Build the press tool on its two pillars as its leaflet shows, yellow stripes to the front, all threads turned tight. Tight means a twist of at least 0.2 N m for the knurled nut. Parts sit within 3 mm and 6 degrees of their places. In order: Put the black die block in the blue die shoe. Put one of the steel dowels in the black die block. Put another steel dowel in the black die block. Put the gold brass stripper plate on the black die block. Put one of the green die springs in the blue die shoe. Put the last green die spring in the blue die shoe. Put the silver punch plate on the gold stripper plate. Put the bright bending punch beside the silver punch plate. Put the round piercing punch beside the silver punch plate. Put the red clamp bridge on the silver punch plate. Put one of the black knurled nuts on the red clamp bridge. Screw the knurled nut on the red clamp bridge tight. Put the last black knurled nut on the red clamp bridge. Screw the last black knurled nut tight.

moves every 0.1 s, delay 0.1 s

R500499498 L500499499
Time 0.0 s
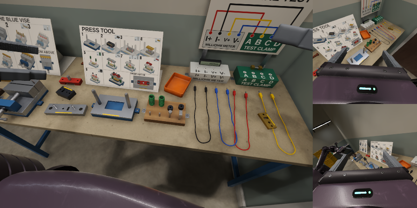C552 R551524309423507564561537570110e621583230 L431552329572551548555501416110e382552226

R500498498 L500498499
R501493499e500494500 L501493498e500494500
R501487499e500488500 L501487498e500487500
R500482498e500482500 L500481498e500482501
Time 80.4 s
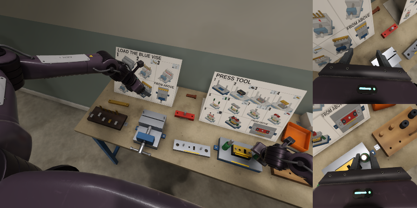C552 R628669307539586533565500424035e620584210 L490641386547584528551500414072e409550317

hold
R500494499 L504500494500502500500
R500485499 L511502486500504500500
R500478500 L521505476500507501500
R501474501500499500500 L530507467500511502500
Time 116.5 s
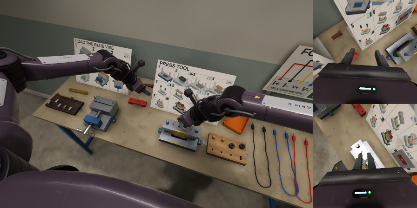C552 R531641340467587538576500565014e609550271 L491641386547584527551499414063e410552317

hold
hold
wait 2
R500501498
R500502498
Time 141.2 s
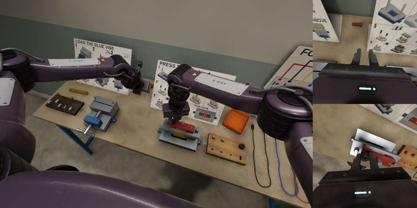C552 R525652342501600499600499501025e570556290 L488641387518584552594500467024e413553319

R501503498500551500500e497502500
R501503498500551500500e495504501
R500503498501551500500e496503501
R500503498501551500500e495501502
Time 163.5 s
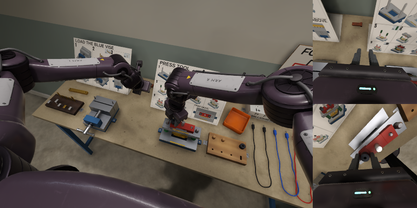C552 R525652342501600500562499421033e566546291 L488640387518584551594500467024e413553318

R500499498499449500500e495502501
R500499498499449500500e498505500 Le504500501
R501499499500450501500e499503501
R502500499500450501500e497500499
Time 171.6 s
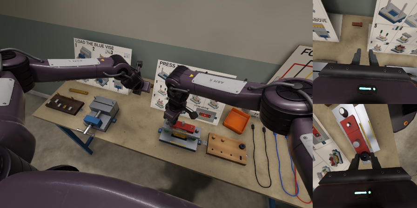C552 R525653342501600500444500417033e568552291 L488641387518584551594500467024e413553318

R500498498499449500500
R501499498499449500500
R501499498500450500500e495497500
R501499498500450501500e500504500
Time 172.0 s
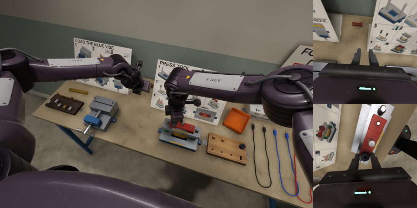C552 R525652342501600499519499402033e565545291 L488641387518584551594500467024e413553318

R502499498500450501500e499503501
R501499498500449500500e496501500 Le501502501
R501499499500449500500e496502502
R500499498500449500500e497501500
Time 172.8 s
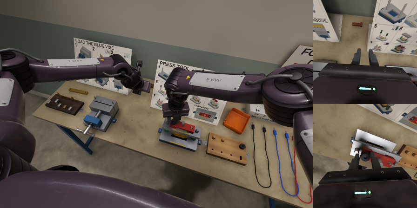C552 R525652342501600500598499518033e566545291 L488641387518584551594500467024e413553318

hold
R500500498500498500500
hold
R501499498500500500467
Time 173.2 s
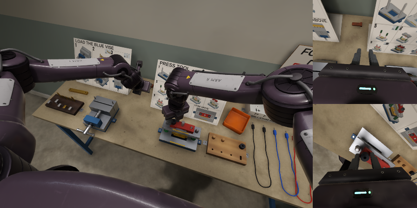C552 R524652342501600500593499538033e566545291 L488641387518584551594500467024e413553318

hold
hold
hold
hold
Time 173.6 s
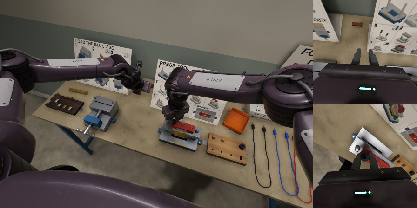C552 R525652342501600500593499538023e566545291 L488641387518584551594500467024e413553318

hold
R500499498500501500500
R500499498500516500500
R500499498500534500500
R500500498500543500500
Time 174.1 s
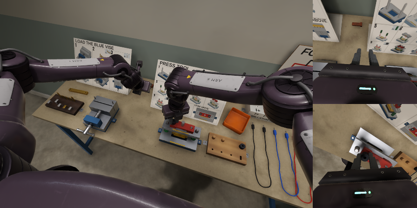C552 R525652342501600500598499521023e566546291 L488641387518584551594500467024e413553318

R500500498501545500500
R500500498501545500500
R500500499501545500500
R500500499501546500500
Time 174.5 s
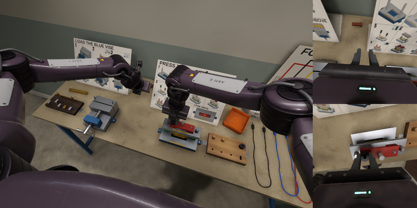C552 R525652342501600499589499454023e568552291 L488641387518584551594500467024e413553318

R500500498501546500500
R500501498501545500500e498507500
R500501499501545500500e496502501
R500501498501545500500e495500502
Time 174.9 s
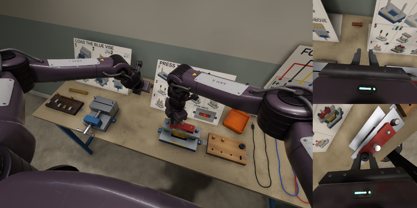C552 R525652342501600499537499407023e570556290 L488641387518584551594500467024e413553318

R500501499501543500500
R500501499501529500500
R500501499500511500500
hold
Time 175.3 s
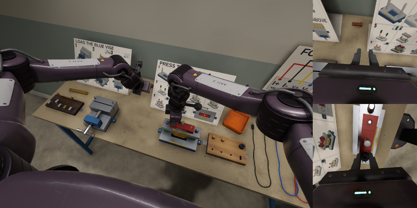C552 R525653342500600499486499401023e570558290 L488641387518584551594500467024e413553319

hold
R499501499501510500500e494496503
R499501499501520500500
R499501499501523500500
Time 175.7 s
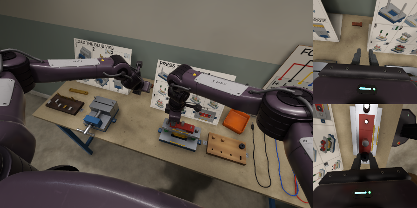C552 R525653342501600499475500403023e569557290 L488641387518584551594500467024e413553319

R499501499501523500500e495502502
R499502499500523500500
R499502499501524500500e496502501
R499502499501524500500
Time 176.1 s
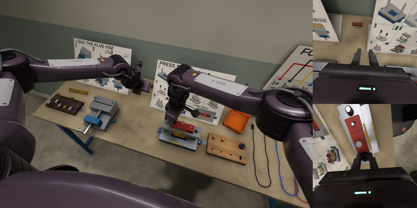C552 R525652342501600499443500418023e569557290 L488641387518584552594500467024e413553319

R499502499500523500500e494500501
R500502499500518500500
R500502499500513500500
R500502499500510501500
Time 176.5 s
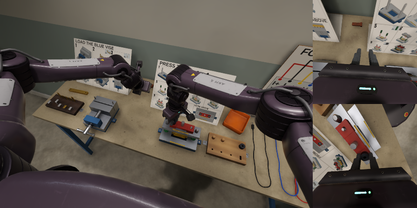C552 R524653342501600499422501438024e569557290 L488641387518584551594500467024e413553319

R500502498501509501500
R500502498501509501500
R501502498500510500500
R500502497500515500500e494498502
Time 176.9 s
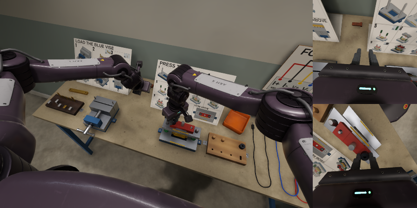C552 R524653342501600500414501449025e569558290 L488641387518584551594500467024e413553319

R500502497500519500500
R500502497500514500500
hold
hold
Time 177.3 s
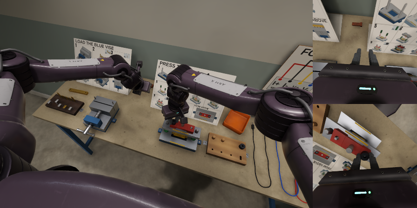C552 R524653342501600500405501468025e569557290 L488641387518584551594500467024e413553318

R501499498
hold
hold
hold
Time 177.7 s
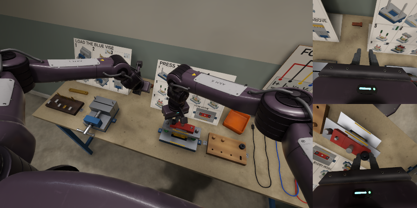C552 R524653342501600500405501468025e569557290 L488641387518584551594500467024e413553318

R500499498501500500512
hold
hold
hold
R501499498
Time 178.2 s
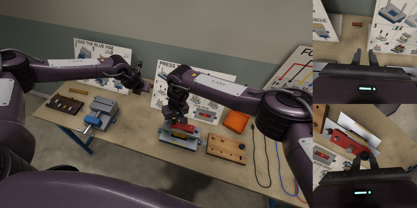C552 R524653342501600500405501468032e569557290 L488641387518584551594500467024e413553318

hold
R502498498500500500500
R501492498
R501484498500499500500e499486502
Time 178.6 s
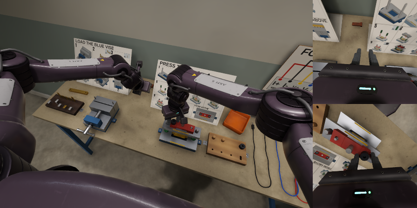C552 R524653342501600500405501468037e570557290 L488641387518584551594500467024e413553318

R507477496500493500500e505474502
R516474494500486500500e513469500
R525482492500479500500
R532494491499472500500
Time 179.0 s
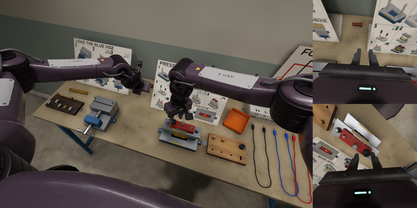C552 R528644341501600500409501458037e574547290 L488641387518584551594500467024e413553318

R535500491499469501500
R535501490500469501500
R534502490500469500500
R534502491500468500500
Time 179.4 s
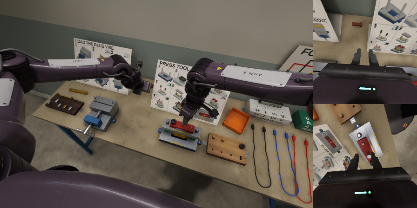C552 R542643338500600500437500422037e586541286 L488641387518584551594500467024e413553318

R534502491500468500500
R535502490500469500500
R535504490500468500500
R534505491500468500500
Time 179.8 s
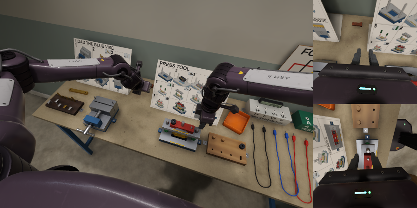C552 R557644334500600500481500402037e595537281 L488641387518584551594500467024e413553318

R533506491500469500500e516498489
R533507491501469500500e518505488
R534508491500468500500e517507488
R533509490500468500500e516508488
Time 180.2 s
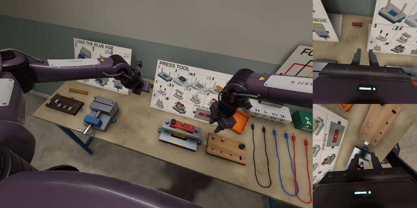C552 R572647330500600501530501405037e603536275 L488641387518584551594500467024e413553318

R532511490500468500500e514511489
R532512491500468500500e512512490
R532512492500468500500e513511489
R532512491500468500500e512513489
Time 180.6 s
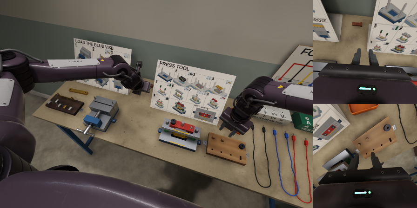C552 R586652327500600500572500430037e610540269 L488641387518584551594500467024e412553318

R532512491500469500500e511514490
R531512491501468500500e508512491 Le503501502
R532513491501468500500e508512492
R531515491500469500500e505514495
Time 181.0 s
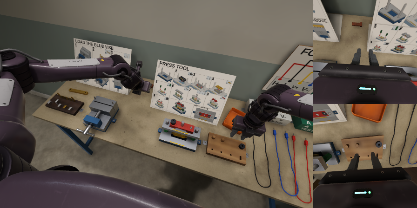C552 R600658323499600500596501473037e616545263 L488641387518584551594500467024e412553318

R527519493500473500500e501516497
R521525494500478500500
R512525496500486500500
R504521498
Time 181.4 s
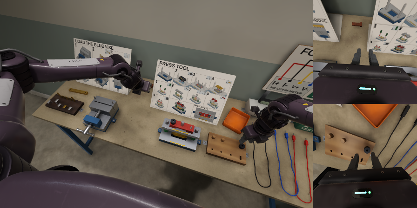C552 R612667320499600499599501514037e617551261 L488641387518584552594500467024e412553319

R500511499501499499500
R499503498
hold
R500499498
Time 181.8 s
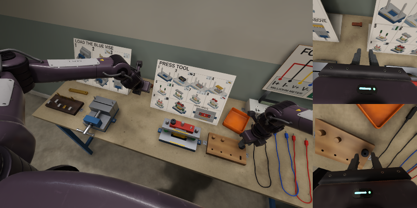C552 R614673320500600500598500519037e616554262 L488641387518584551594500467024e412553318

hold
R501506499
R501514499
R500516499
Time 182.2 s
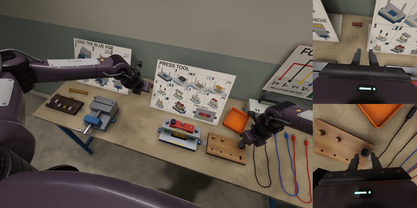C552 R614674320500600500598500518037e615555262 L488641387518584551594500467024e412553319

R500514499e494517501
R499508498
hold
R500499499
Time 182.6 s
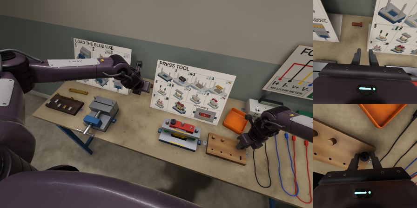C552 R614680320500600500598500518037e614561263 L488641387518584551594500467024e412553318

R500499499
hold
hold
R499499499
hold
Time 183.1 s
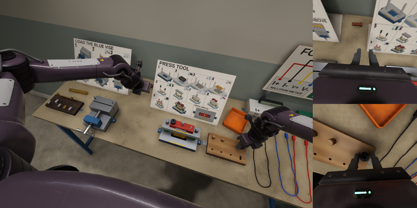C552 R614680320500600500598500518037e614561263 L488641387518584551594500467024e412553318

R499499499
hold
hold
R499499499500501500463
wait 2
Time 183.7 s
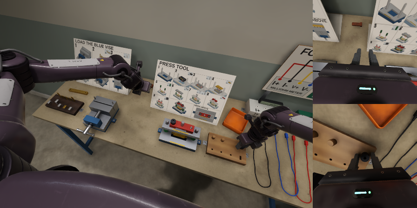C552 R613680320500600500598500518037e614561263 L488641387518584551594500467024e412553318

hold
hold
hold
hold
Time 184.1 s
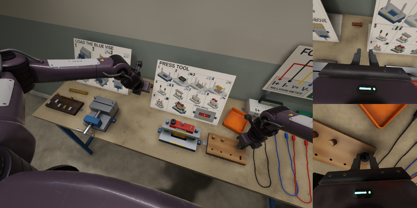C552 R613680320500600500598500518024e614561263 L488641387518584551594500467024e412553318

R499491498500499500500
R497480499500498500500
R486472502500493500500
R473469504500486500500
R461471506500479500500
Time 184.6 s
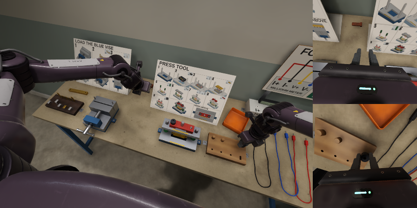C552 R611673321500600500597500523024e615556262 L488641387518584551594500467024e412553318

R454474508500475500500
R451475509500474500500
R450476509500473500500
R451476508500473500500
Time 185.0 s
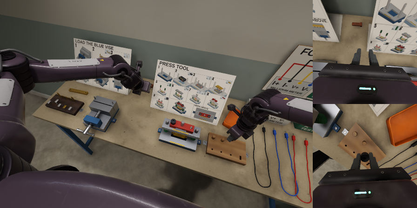C552 R592661325500600500583500556024e613548267 L488641387518584551594500467024e412553318

R451475508500474500500
R451475508500474500500
R452476508500474500500
R452476509500474500500
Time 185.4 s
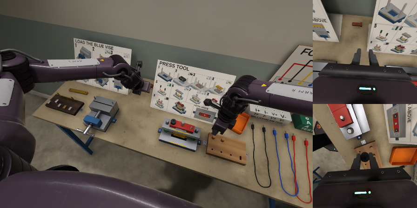C552 R570650329500600500553500585024e604541275 L488641387518584551594500467024e412553318

R452477508500474500500e467486519
R460489506500478501500e468493517
R471505505500484501500e472501514
R484514502500491501500e481511510
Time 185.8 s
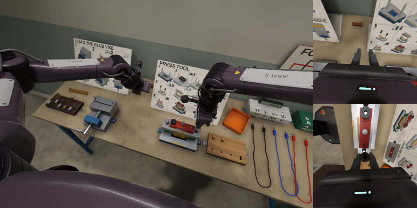C552 R550642333500600500517500598024e591536283 L488641387518584551594500467024e413553318

R496516500500497500500e492513505
R501511499e495509503
hold
R500499498
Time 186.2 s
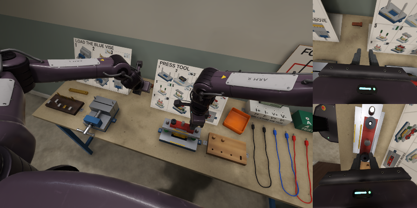C552 R545648334500600500509500600024e586539285 L488641387518584551594500467024e413553318

hold
hold
R501500499
R501501498
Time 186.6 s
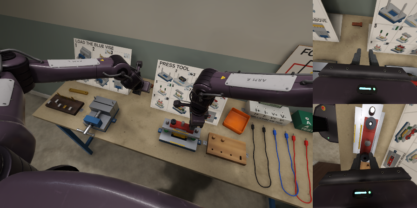C552 R545649334500600500509500600024e586539286 L488641387518584551594500467024e413553318

R501502498
R501502498
R501502498
R501502499
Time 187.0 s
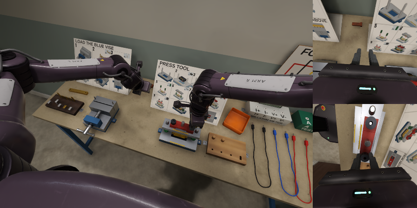C552 R545650334500600500509500600024e586540286 L488641387518584551594500467024e413553318

R500503499
R500504498
R501504498
R501505498
